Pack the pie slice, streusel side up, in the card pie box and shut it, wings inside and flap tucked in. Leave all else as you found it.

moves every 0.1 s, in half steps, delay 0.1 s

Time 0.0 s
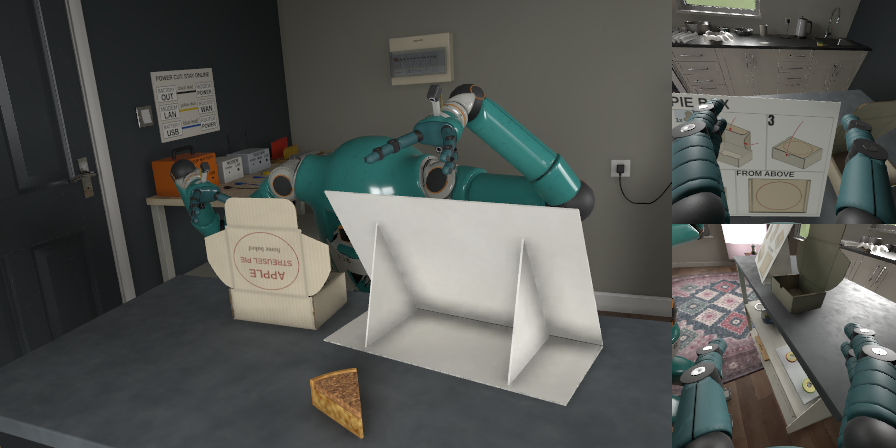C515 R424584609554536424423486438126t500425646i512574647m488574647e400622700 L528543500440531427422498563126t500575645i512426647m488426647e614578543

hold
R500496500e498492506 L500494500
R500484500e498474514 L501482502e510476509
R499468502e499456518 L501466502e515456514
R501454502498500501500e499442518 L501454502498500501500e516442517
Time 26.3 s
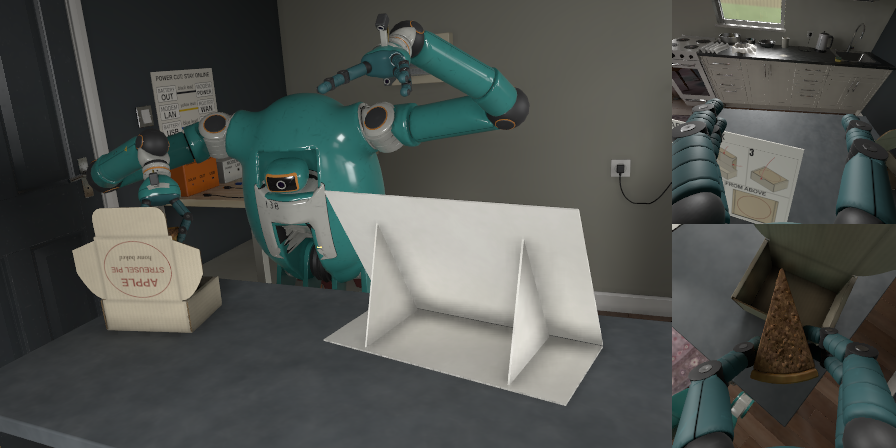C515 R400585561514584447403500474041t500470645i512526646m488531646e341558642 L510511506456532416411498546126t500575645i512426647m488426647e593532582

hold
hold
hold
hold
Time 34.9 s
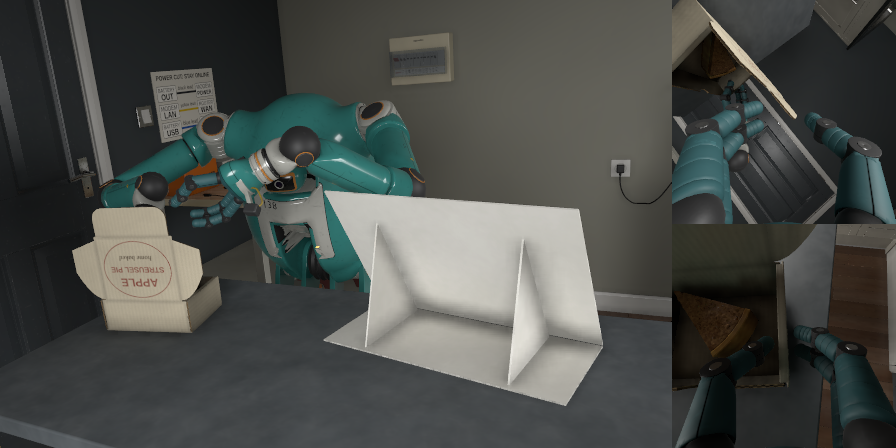C515 R383605546485579440403500525019t500481646i512517647m488518647e347573639 L427558511409541507466434434046t500532645i512469646m488469646e530567553

Rt500506500i500495500m500495500 L437518520498500499500t500498500i500502500m500502500e458512503
Rt500506500i500494500m500495500e499494498 L450516518487504501500t500495499i500503500m500503500e464510505
Rt500506500i500494500m500495500 L466512510477508502500t500497500
Rt500500499i500494500m500495500 L478504505470512502500t500495499i500504500m500504500
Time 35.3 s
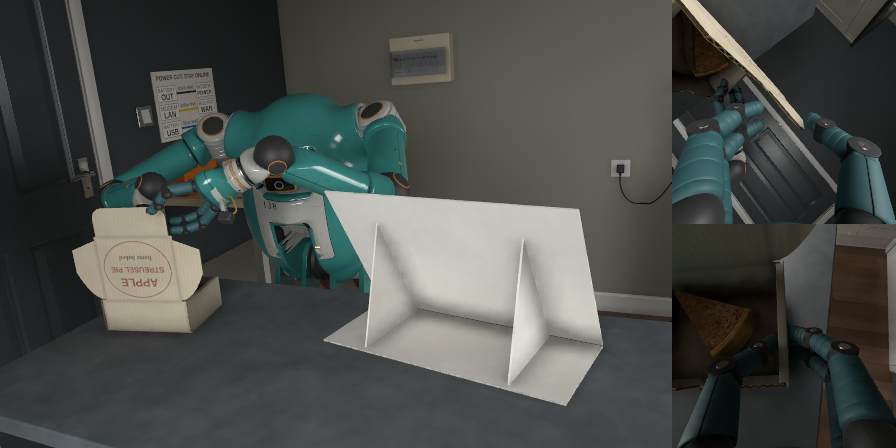C515 R383605546485579440403500525008t500487646i512512647m488512647e347573639 L415562515409541506464430438041t500529645i512471646m488471646e521569553

R500502500t500507497i500494498m500495498 L484508506468514502500t500488497i500510498m500510498
Rt500520490i500485492m500486493 L492508506466514503500t500498500i500501500m500501500
Rt500531481i500478487m500479488 L499508510465512505500t500493499i500506499m500506499
Rt500533479i500475486m500477487 L503508511465510507500t500505502i500498501m500497501
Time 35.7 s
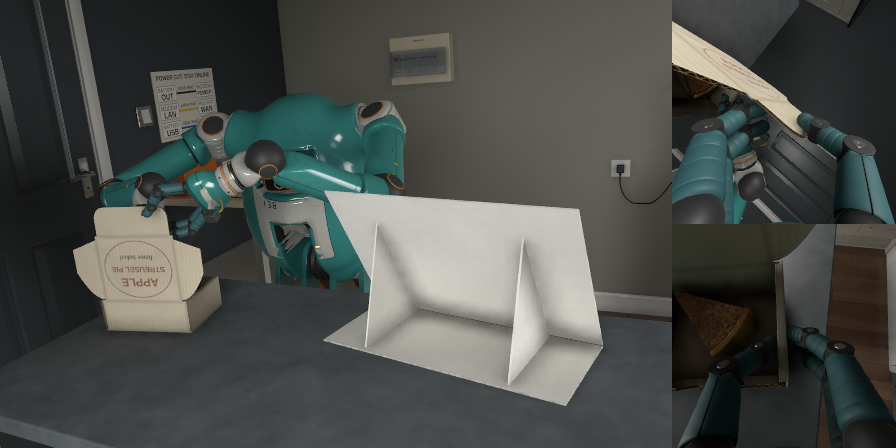C515 R383605546485579440403500525004t500488646i512510647m488510646e347573639 L412563517408540505462416461030t500523644i512476646m488477645e521570554

Ri500475486m500477487 L503508511465508507500t500505502
L504510509465508505500i500497502
Rm500477488 L504510509464506505500t500504501i500497501m500498501
L504512509464506505500i500497501
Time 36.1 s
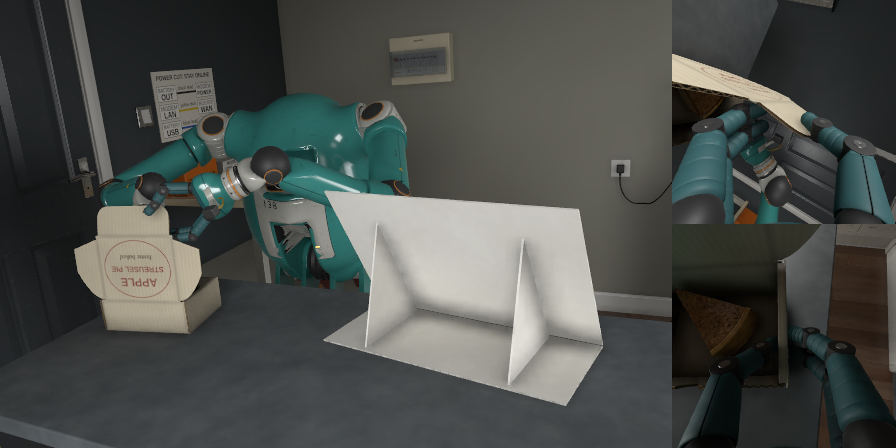C515 R383605546485579440403500525003t500489645i512509647m488509646e347573639 L413564519407536502464408483036t500528646i512475646m488475646e524574555

L502512509462506502500i500496501m500498501
L502514507462506502500m500499500
L502516507463506500500t500500499i500494500m500498499
L502520507463506498500t500499499i500494500m500499500
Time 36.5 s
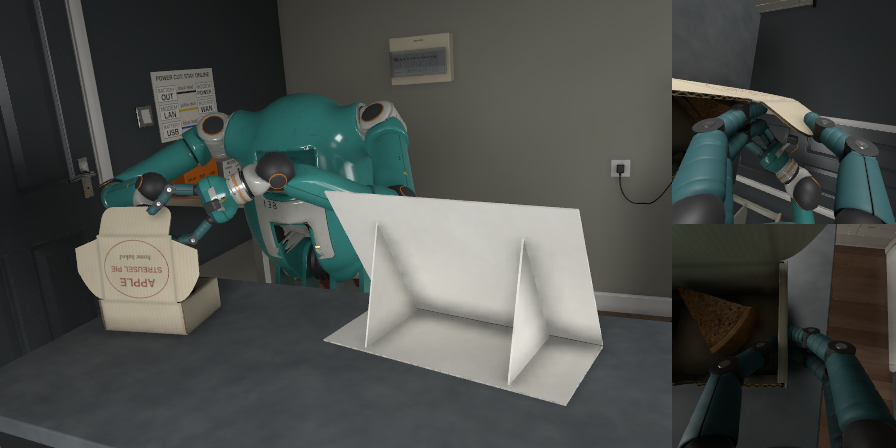C515 R383605546485579440403500525003t500489645i512510647m488509646e347573639 L413566521406533496467406512041t500532647i512474647m488473647e528578557

L500524506464508495500t500499499i500492500m500497500
L501532504467508493500t500498499i500492501m500498500
L501540504472508495500t500498499i500491501m500497500
L499548502486502498500i500492501
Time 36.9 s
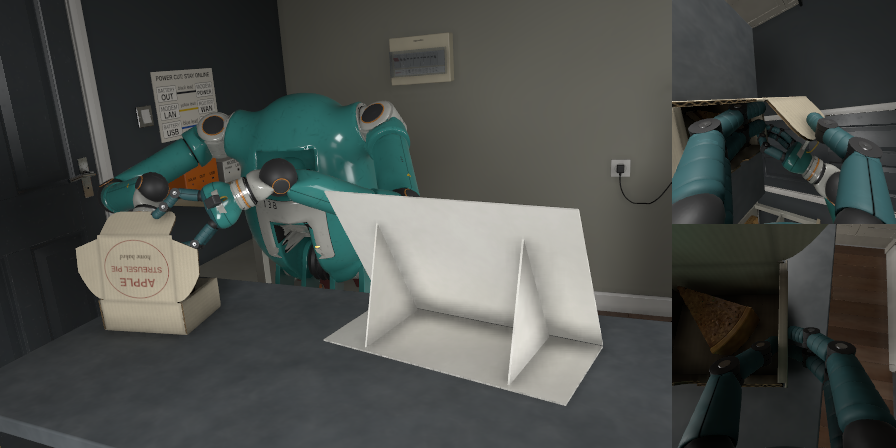C515 R383605546485579440403500525003t500489645i512510647m488509646e347573639 L414571522406533492467413537048t500535646i512470646m488471647e531580559

L499548498499494502500i500493500m500498500
L497544497509490505500t500498500i500499500m500501500e498536522
Rt500525486i500480490m500483492 L497536497513488506500t500493499i500507499m500505499
Rt500509496i500493497m500494497 L497522497512492503500t500487498i500513498m500510498
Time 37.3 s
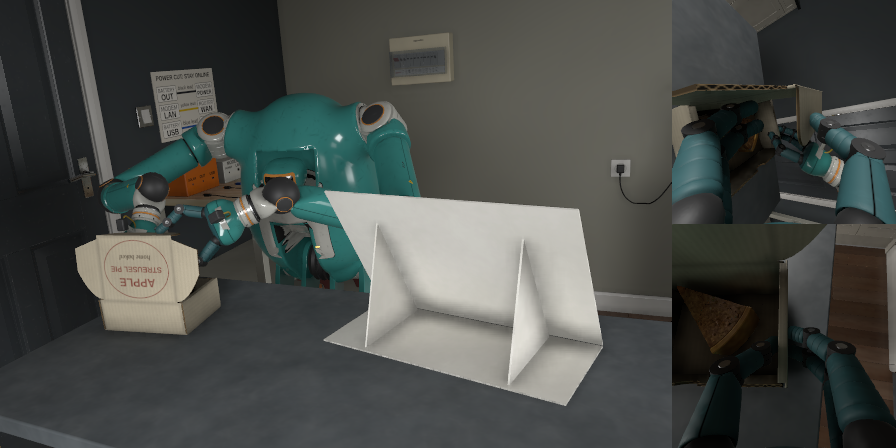C515 R383605546485579440403500525003t500489645i512510647m488509646e347573639 L414579522405530489468412536053t500537646i512464647m488470647e531587563

Rt500499500i500501500m500501500 Lt500479495i500517496m500514496
Rt500498500i500502500m500502500 Lt500485497i500510498m500508498
Rt500497500i500503500m500503500 Lt500501501i500494502m500491502
Rt500497500i500504500m500504500 L503506497t500508502i500490502m500487503
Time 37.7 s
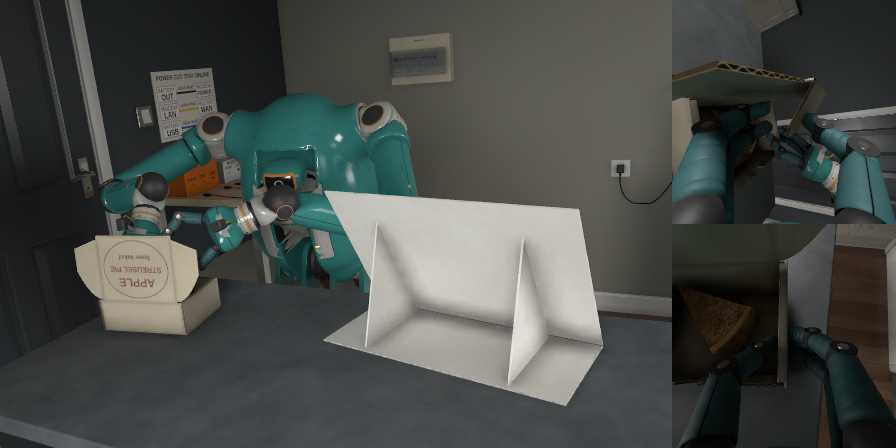C515 R383605546485579440403500525008t500486646i512512647m488511646e347573639 L413580522405529488468411532028t500526644i512479644m488481644e531587563

Rt500491499i500509499m500509500 Lt500509502
Rt500493500i500508500 Lt500505501
Li500498500
hold
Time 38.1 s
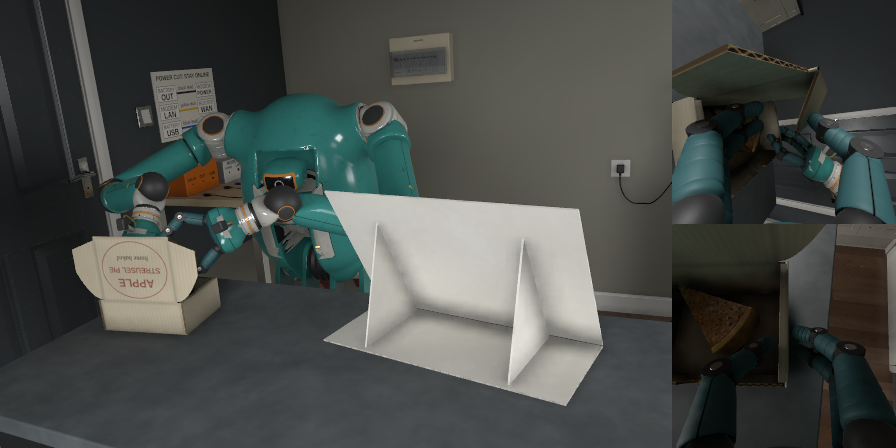C515 R383605546485579440403500525021t500480645i512518646m488518646e347573639 L414581522405530488468411532050t500536646i512469646m488469647e531587563

Rt500499500i500501500 L500498500i500500501m500501500
L511484507495500495500t500494499i500503500m500504500
L526470513488502491500t500497499i500499500m500498500
L541470509481502485500t500496499
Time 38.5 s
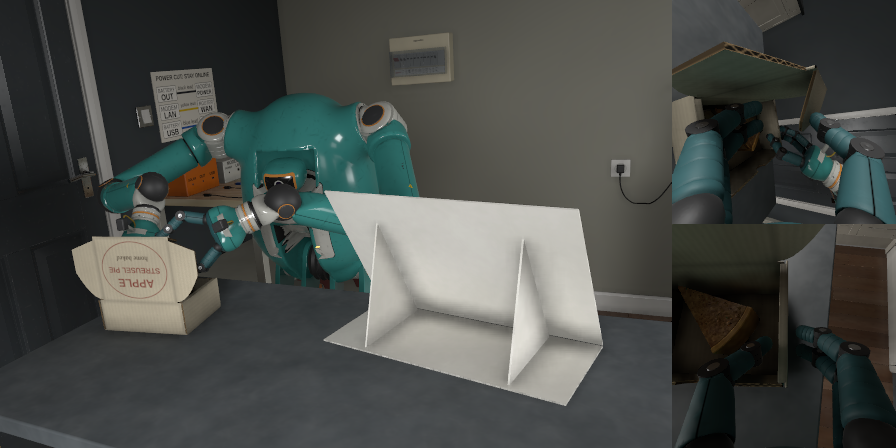C515 R383605546485579440403500525025t500478645i512521647m488520646e347573639 L415580523406531487466412533051t500537646i512469647m488469647e532587563

L553480502477504479500t500498499i500497500m500496500
L557488496473506476500
R500496500t500498500i500502500m500503500 L554496492473506476500t500500499i500498500m500498500
R499478504500498500500 L549500488473504478500t500501500i500498500
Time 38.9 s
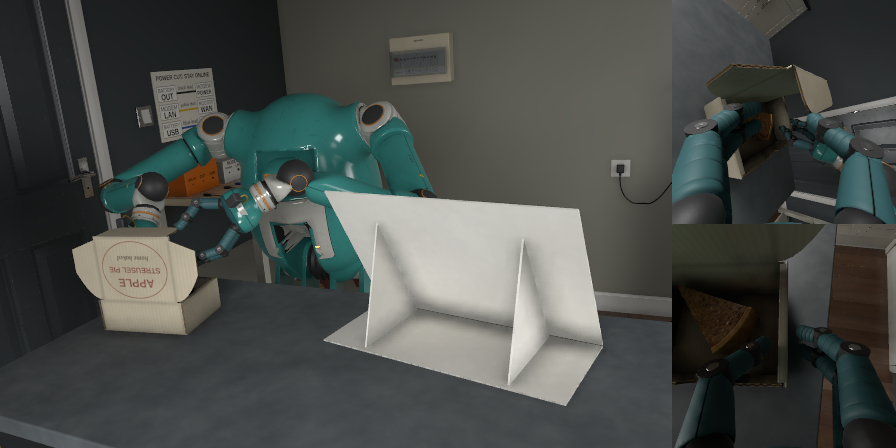C515 R383605546485579440403500525026t500478645i512521647m488520646e347573639 L427575523411543483455426550049t500534645i512467646m488467647e543578559

R497456505498494499500t500496500i500504500m500505500 L543500487471504478500t500503501i500498500m500498500
R486446507497488497500t500496500i500504500 L531502485471506476500i500498500
R473448507493482494500t500496500i500504500m500504500 L517506482473506476500t500502500i500498500m500498500
R455460507492474492500t500497500i500503500 L501510480473504476500t500501500
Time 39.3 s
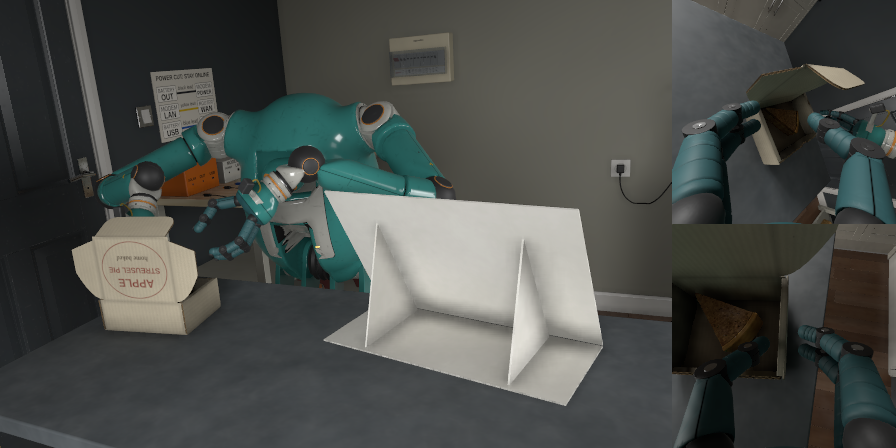C515 R381596547490578438402502519034t500474645i512525647m488525646e343567643 L435576520419553476446447565054t500536646i512465646m488465647e548572557

R446472502490466491500t500496500i500504500m500504500e465462569 L492512477473504476500t500502500i500498500m500498500
R444474493488464491500 L486512476473504476500
R448472484488466491500t500496500i500504500m500504500 L488512476473504476500i500498500m500498500
R461470467488468493500t500496500i500504500m500504500 L489508480476504481500
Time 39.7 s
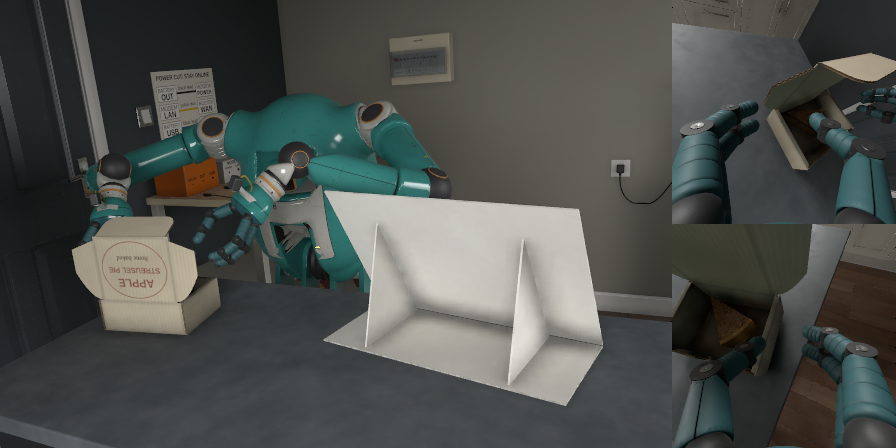C515 R371589546510573432401509494042t500470646i512529647m488529646e337560655 L433579515427560467441471576057t500538646i512464646m488464646e543567554

R474472452488468493500t500496500i500504500m500504500 L492508483481504485500
R486476443488470491500t500495500i500505500m500505500 L494506490490502491500
R489478439489472493500
R495480443491476495500t500496500i500505500m500505500
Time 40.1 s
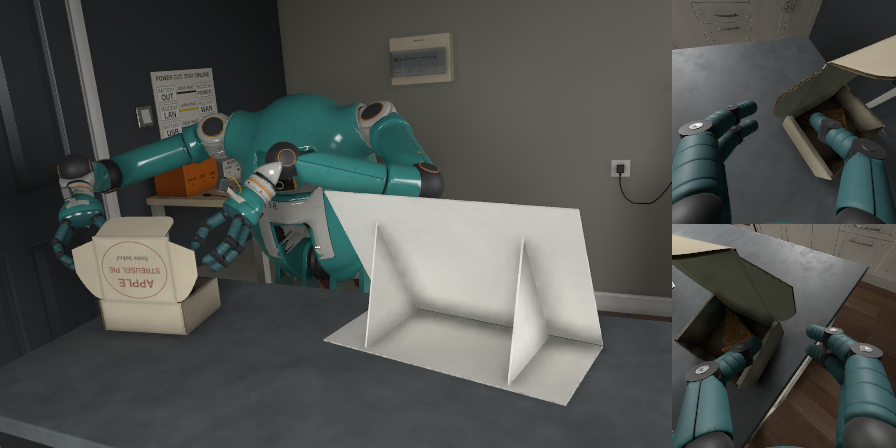C515 R366583536531566431405514471051t500465645i512533647m488533646e340562647 L432580512432563461441485579058t500538646i512463646m488463646e540565553

R496482453493480496500t500497500
R498492475497488497500
R500498492
hold
